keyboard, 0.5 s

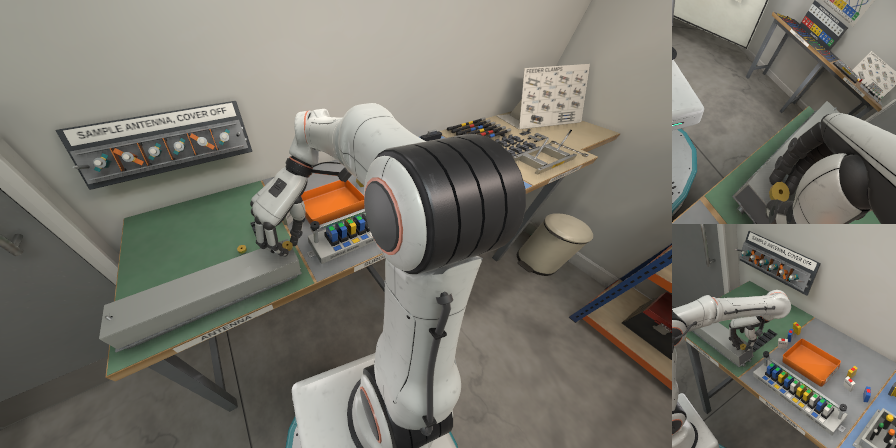R -129 501 423, 0 100 -2, -72 -1 -69, 16, tips 21 46 177, 34 84 177, 8 83 177, -15 61 79, -31 59 72. Base. Camera 611, 0 71 70, 100 0 0

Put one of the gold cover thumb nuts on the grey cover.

> a2 r13 w2 x15
